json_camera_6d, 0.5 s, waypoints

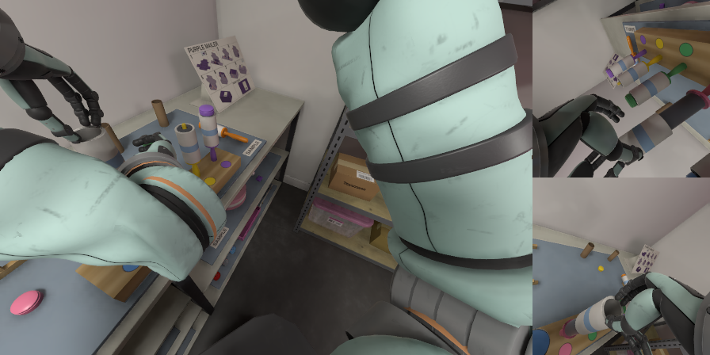R -265 -72 256, -10 66 75, -15 -75 64, 27, tips 13 20 104, 18 59 105, 4 59 105. L -217 -27 281, -94 -4 33, -27 69 -68, 55, tips 13 -5 105, 18 -74 106, 3 -73 105. Base. Head -29 37. Camera 1306, 10 -68 -73
{"right": {"position": [-0.265, -0.072, 0.256], "rotation": [-0.984, 0.046, -0.171, -0.147, -0.751, 0.644], "gripper": 0.027, "thumb": [0.013, 0.020, 0.104], "index": [0.018, 0.059, 0.105], "middle": [0.004, 0.059, 0.105]}, "left": {"position": [-0.217, -0.027, 0.281], "rotation": [0.201, 0.726, 0.657, -0.267, 0.686, -0.677], "gripper": 0.055, "thumb": [0.013, -0.005, 0.105], "index": [0.018, -0.074, 0.106], "middle": [0.003, -0.073, 0.105]}, "base": [0.000, 0.000, 0.000], "head": [-0.515, 0.646]}

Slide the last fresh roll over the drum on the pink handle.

{"right": {"position": [-0.265, -0.071, 0.258], "rotation": [-0.984, 0.046, -0.171, -0.147, -0.751, 0.644], "gripper": 0.027, "thumb": [0.013, 0.020, 0.105], "index": [0.018, 0.059, 0.106], "middle": [0.004, 0.059, 0.106]}, "left": {"position": [-0.218, -0.020, 0.274], "rotation": [0.201, 0.727, 0.657, -0.267, 0.686, -0.677], "gripper": 0.056, "thumb": [0.013, -0.005, 0.105], "index": [0.018, -0.073, 0.106], "middle": [0.003, -0.074, 0.105]}, "base": [0.000, 0.000, 0.000], "head": [-0.514, 0.646]}
